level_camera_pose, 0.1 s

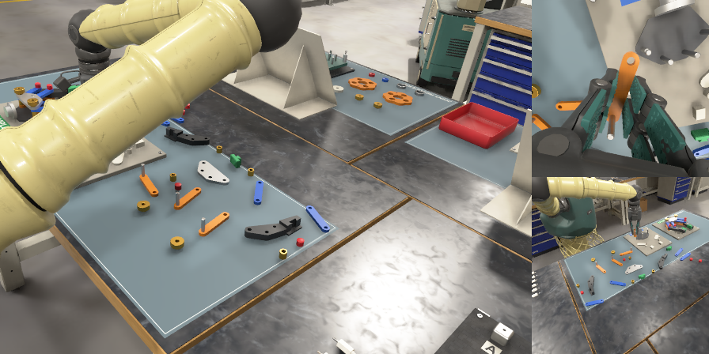R -334 534 973, 0 100 -1, -20 1 98, 17. Base. Camera 648, 5 54 84, 100 -9 0
R417633493500600499480501598017 B500500500

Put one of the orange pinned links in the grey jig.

R412635498501600500476500597000
